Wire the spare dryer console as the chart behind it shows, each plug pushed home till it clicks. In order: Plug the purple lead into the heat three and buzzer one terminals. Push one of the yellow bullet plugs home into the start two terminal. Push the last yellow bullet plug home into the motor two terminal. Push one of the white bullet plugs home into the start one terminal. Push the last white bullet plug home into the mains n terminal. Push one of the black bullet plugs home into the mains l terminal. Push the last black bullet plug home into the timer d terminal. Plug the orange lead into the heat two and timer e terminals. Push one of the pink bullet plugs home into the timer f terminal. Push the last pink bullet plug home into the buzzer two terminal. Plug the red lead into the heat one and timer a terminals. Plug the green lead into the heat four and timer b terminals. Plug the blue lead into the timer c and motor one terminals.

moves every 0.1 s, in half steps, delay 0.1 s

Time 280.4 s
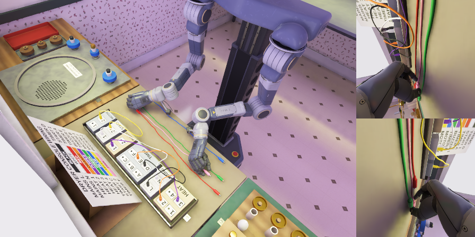C551 R455726459441557557429496430010t513529624i515565625m506543574r490540566l478539559e538699518 L547726366556557440571504570010t512471624i515436625m507457574r490460566l478461559e611699437

Rt503512497i502488497
Rt503510497m500500497r500500497 Lt503495500i500505500
R503504503501502498500i501491498m500500497r500500497l501500498 Lt502496500i501505500
Rm500500497l501501498 Li501505500
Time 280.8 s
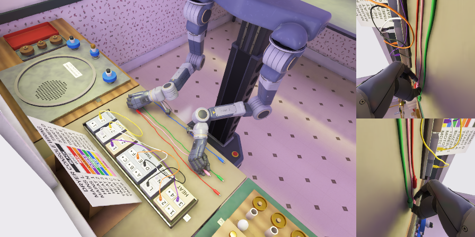C551 R455726459441557557429496430000t514537622i516560624m507543571r490540563l479539557e538699518 L546726366556557440571504570006t513468624i515438626m507457574r490460566l478461559e611699437

Rm500500497r500500497l501501498 Lt502496500i501507499
Rt501505499i501491497m500500497r500500497l500500498 Lt502496500i501507499
Rt501506499m500500497l500500498 Lt501496500i501508499
Rm500500497r500501497l500500498 Lt501495500i501508499
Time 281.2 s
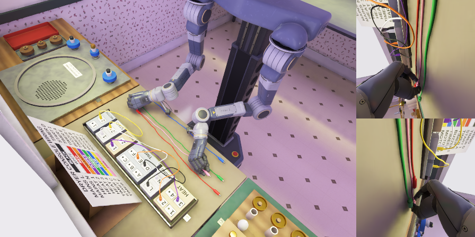C551 R455726459441557557428496430000t515538622i516560624m507543567r490540560l479540554e537699518 L546725366556557440571505570002t514465624i515440626m507457574r490460566l478461559e611699437

Ri502490497l500501498 Lt502497499i501506498
Rm500501498 Lt502492497i502511496m500500498r500500498l501500499
Rr500501499l500501499 Lt503488495i503516494m500500497r500500497l501500497
Rt501507498m500501499l500501499
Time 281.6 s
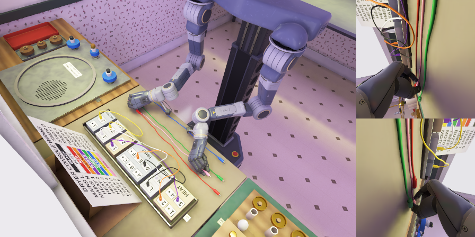C551 R455726459441557557428496431000t515538622i516560624m507544564r490541557l479541552e537699518 L546725366556557440571505570000t514464624i515441626m507457574r490460566l478461559e611699437

Lm500500497r500500497
Rr499501499 Lm500500497r500500497l501499498
Lt502489497i503516494m500500497l501499498
Lm500500497r500500497l500499498
hold
